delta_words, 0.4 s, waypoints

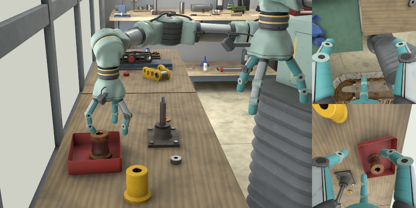R -131 451 1038, 0 100 0, -81 0 59, 87, tips 0 -52 146, 45 26 147, -44 26 146. L 239 276 795, 0 100 0, -46 0 89, 142, tips 0 82 147, 71 -41 147, -71 -41 147. Base. Camera 1448, 0 34 94, 100 0 0

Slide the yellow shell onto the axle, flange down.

R right 77 down 15 near 141 tipaway 0 open 1t500500500i500501500m500500500 L right 1 near 1 tipaway 0 B500500500
